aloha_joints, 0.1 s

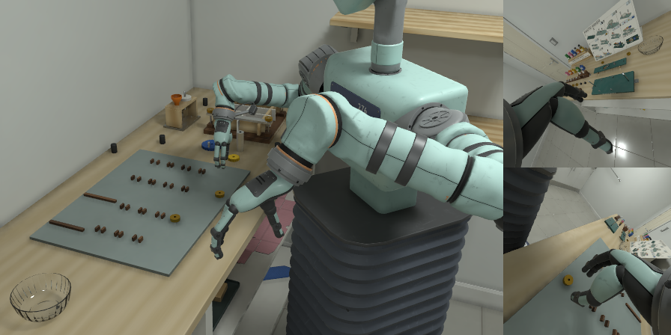R joints -27 48 29 131 113 -94 -15, 247 -370 110, -1 0 -100, 61 79 -1, 39, tips 12 14 104, 20 65 105, 5 66 105. L joints 72 88 -44 113 108 -93 73, 484 315 361, 0 0 -100, -100 0 0, 81, tips 13 10 103, 18 -89 104, 3 -90 105. Torso joints 294. Base. Camera 754 893 828, -38 -79 -48, -91 42 2
[1.255, 1.537, -0.761, 1.975, 1.887, -1.625, 1.281, 1.00, 0.013, 0.010, 0.103, 0.018, -0.089, 0.104, 0.003, -0.090, 0.105, -0.475, 0.835, 0.498, 2.289, 1.968, -1.646, -0.260, 0.49, 0.012, 0.014, 0.104, 0.020, 0.065, 0.105, 0.005, 0.066, 0.105, 0.294, 0.000, 0.000, 0.000]

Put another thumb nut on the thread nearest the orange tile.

[1.255, 1.539, -0.760, 1.976, 1.889, -1.624, 1.281, 1.00, 0.013, 0.010, 0.103, 0.018, -0.089, 0.104, 0.003, -0.090, 0.105, -0.373, 0.798, 0.368, 2.249, 1.880, -1.646, -0.276, 0.49, 0.013, 0.014, 0.104, 0.020, 0.065, 0.105, 0.005, 0.066, 0.105, 0.294, 0.000, 0.000, 0.000]
